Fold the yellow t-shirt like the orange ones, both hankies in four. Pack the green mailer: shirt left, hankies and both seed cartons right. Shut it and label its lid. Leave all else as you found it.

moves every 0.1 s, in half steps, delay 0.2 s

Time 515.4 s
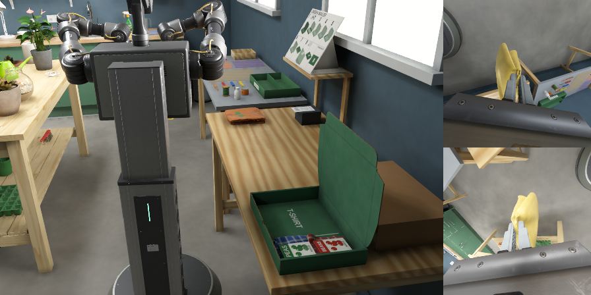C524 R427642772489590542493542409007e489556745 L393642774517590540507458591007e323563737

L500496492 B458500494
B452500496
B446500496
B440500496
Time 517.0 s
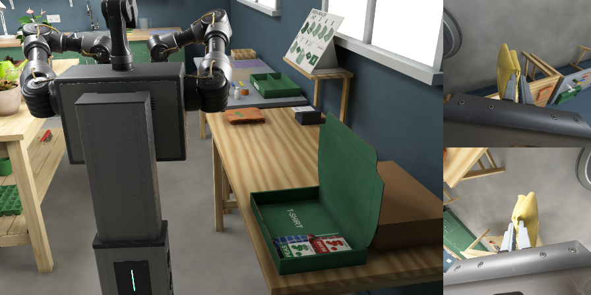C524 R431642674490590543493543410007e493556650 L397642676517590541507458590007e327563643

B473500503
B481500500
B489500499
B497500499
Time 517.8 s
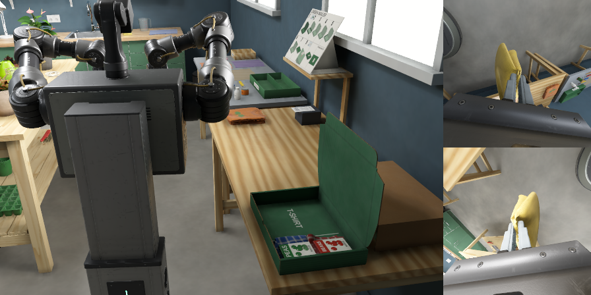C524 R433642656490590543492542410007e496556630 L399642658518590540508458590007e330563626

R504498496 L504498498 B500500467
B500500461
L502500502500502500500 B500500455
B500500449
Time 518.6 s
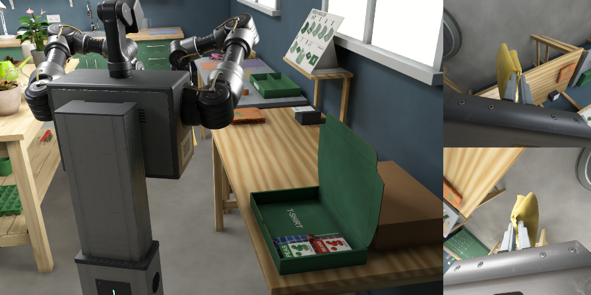C524 R465642649501590544470542415007e521556607 L433642661528590534531458585007e360563648

R502500499 B500500427
B500500424
R501498497500502500500 B500500421
L501498497 B499500419
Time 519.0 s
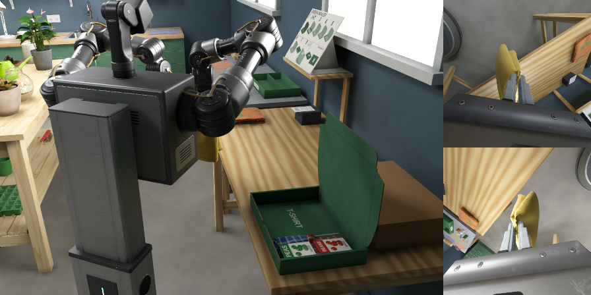C524 R492642638511590543452542423007e537556583 L463642656534590528549458576007e389563659

B499500418
B500500417
R499500498 B500500416
B500500417
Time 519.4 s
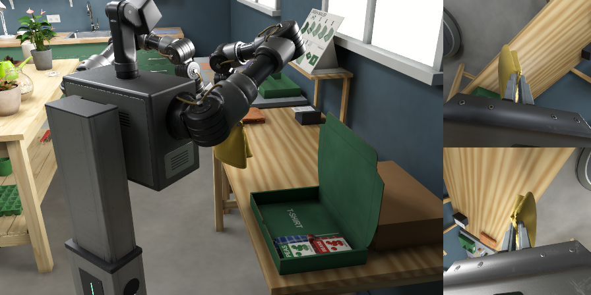C524 R518642617521590539434542438007e548556553 L494642642540590518566458562007e424563663

B500500418
B500500419
B500500421
B500500425
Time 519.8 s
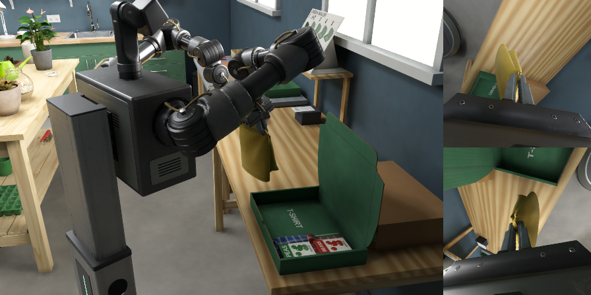C524 R538642591530590532421542456007e552556521 L521642621543590508580458543007e459563659

B500500427
B500500430
B500500435
B500500440
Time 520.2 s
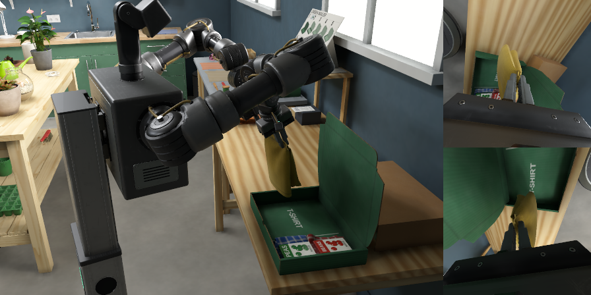C524 R550642563537590524413542476007e548556493 L541642596544590498587458524007e488563648

B500500445
R499498502 B500500451
L499500504 B500500457
B500500463
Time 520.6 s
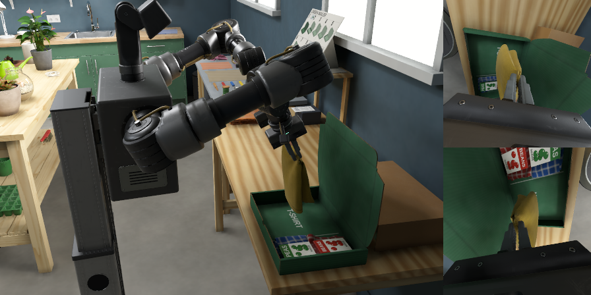C524 R555642542540590518410542490007e543556477 L551642576543590491590458510007e504563638

R498500502 B500500469
B500500475
L498498502 B500500482
R500500504 L498498504 B500500488
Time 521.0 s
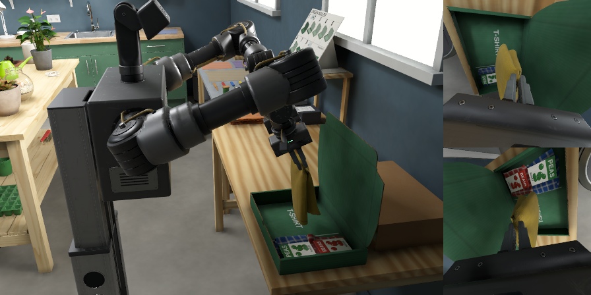C524 R556642526542590513409542502007e535556461 L557642560542590485591458498007e519563627

hold
hold
hold
hold
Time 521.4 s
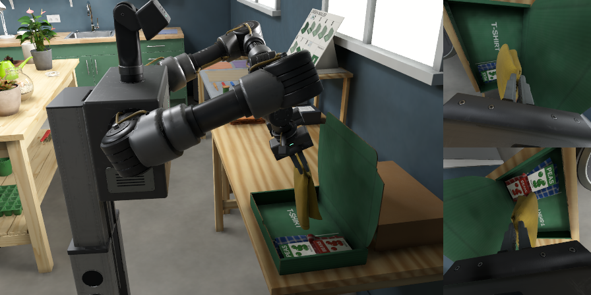C524 R556642522543590512409542504007e534556459 L557642556541590484591458495007e521563625

hold
hold
hold
hold
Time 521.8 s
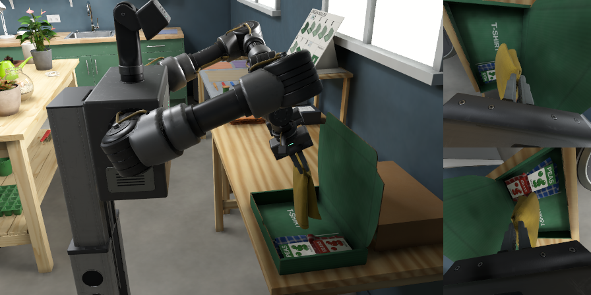C524 R556642522543590512409542504007e534556460 L557642556541590484591458495007e521563625

hold
hold
hold
hold
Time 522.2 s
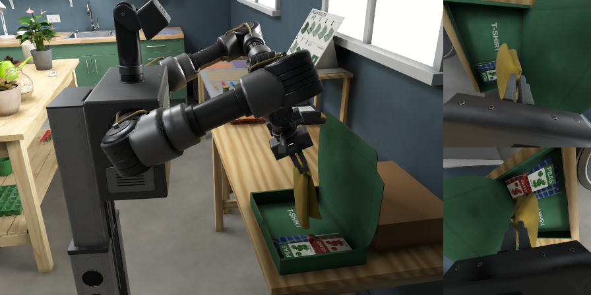C524 R556642523543590512409542504007e534556460 L557642557541590484591458496007e521563625

hold
R504500506500498498500 L502500506500498498500
R507500513 L503500512
R513500519500496496500 L507500518500496496500
R518498525500494496500 L510500525500494496500
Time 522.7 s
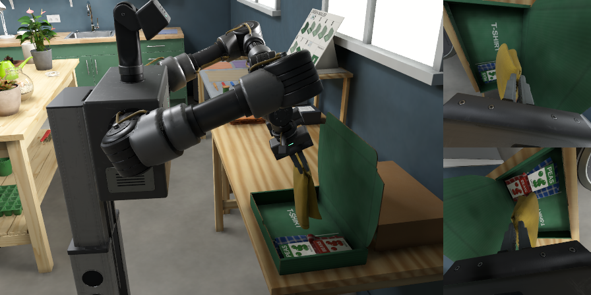C524 R556642523543589512410543503007e534556461 L558642557542589484590457496007e521563626

R524498532500490494500 L512500531500490494500
R528500538501490492500 L514500537501488492500
R529500540503488492500 L515500539501488492500
R529500540503488492500 L517500539501490492500
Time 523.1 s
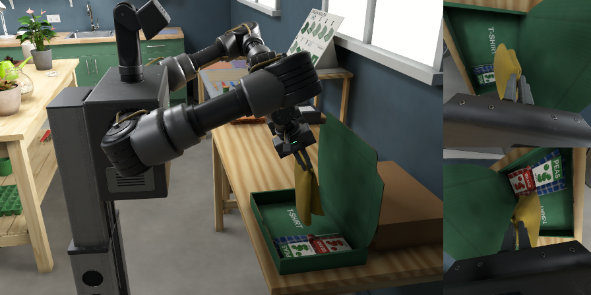C524 R561642529545588514411546498007e534558464 L560642563546588487589454501007e519564630

R532500538501488490500 L520502537503488492500
R532502536501490490500 L520504533503488492500
R534504532503490490500 L524504532501488490500
R536506530503490490500 L526506530501490490500
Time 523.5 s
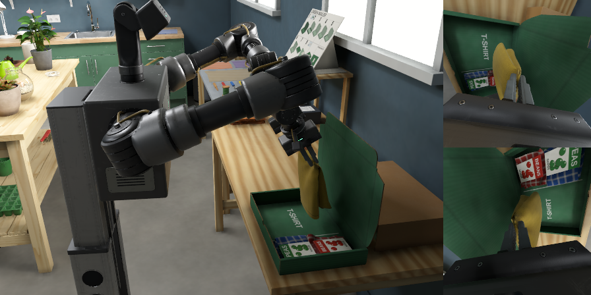C524 R567642537549585519414551491007e535561468 L564642571551585492586449508007e518565633

R538508529501494488500 L528506530501494488500
R538508527501498486500e500512524 L530508528503498486500
R539512523503500484500e503516520 L534514524503500484500e497520516
R539518515503500484500e505522514 L537520518503500484500e501526512
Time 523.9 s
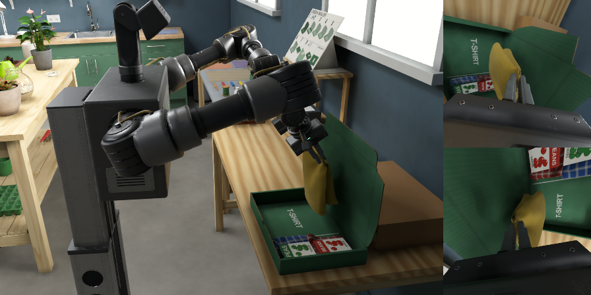C524 R575644543554581522419557487007e536564472 L569643577558581495581443513007e517569637

R537528511503500486500 L537526511503500486500e503532510
R534532506503500486500 L534532508503500486500e506534504
R526530506503500488500 L528530506501500488500e504532506
R518528503503500492500 L518526505501500492500
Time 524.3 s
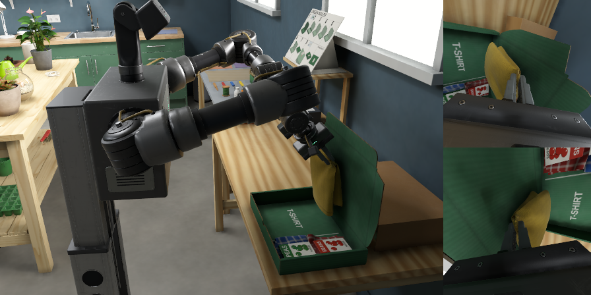C524 R583648547562575523425565488007e537570475 L577648580566575497575435511007e518575638

R510520503502500494500 L510520503500500494500
R506516500500500496500 L506516502
hold
hold
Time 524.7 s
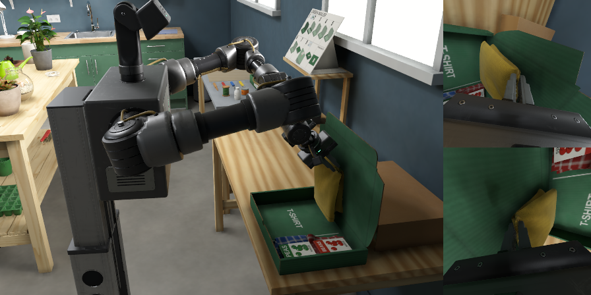C524 R586654548565572524429569489007e538574476 L580653581570572497571431511007e518580639

hold
hold
hold
hold
R500498498 L500498498
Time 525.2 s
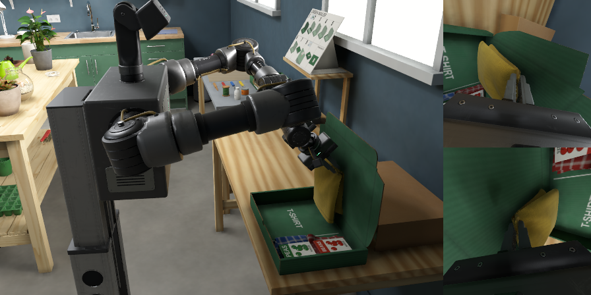C524 R586654548566571524429569489007e538574476 L581654581570571497571431511007e518580639

hold
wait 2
R502506500500500498500 L500506500500500498500
R502512500500500496500 L502512500500500496500
R502522498500500494500 L502522500500500494500
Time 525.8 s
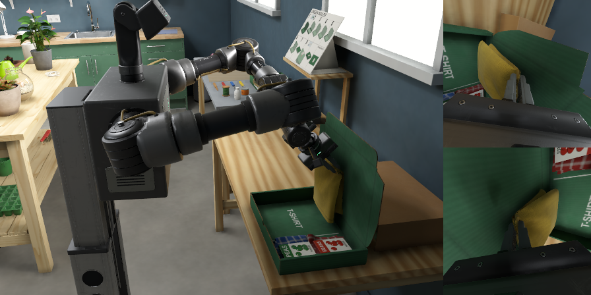C524 R587654547566571524429570489007e538575476 L581654581570571497571430511007e518580639

R498526498502500494500 L500526498500500494500
R490528497 L490528497
R484524495 L482522495
R478522495 L476520496
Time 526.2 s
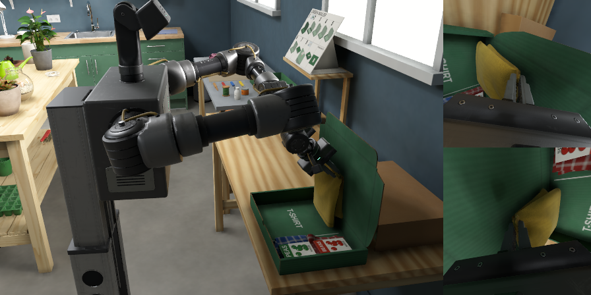C524 R587659547568569525431572489007e539578476 L581659581572569497569428511007e519584639

R476518496 L474520496
R472520496498500502500e499506510 L474520496
R474520496e499506510 L474520496500500502500
R474518496500500502500e500506504 L474520496
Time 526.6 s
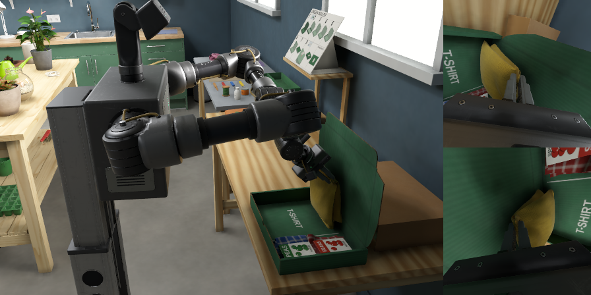C524 R581664546568569525431572489007e539581476 L576664580573569497569428511007e519588639

R474518496 L474518496500500502500
R474520494500500502500 L474518494500500502500
R474520494 L474520494500500504500
R474520496500500504500 L474522496
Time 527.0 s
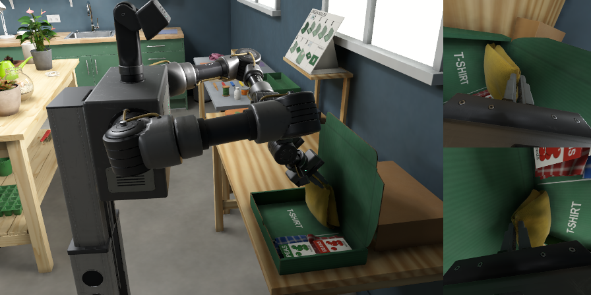C524 R576668545567570525430571489007e539583477 L570668579571570497570429511007e520590638

R474522496 L474522496500500504500e505504490
R476522496500500504500 L476522496
R476522496 L476520496500500502500
R476522496500500502500 L474522496500500504500
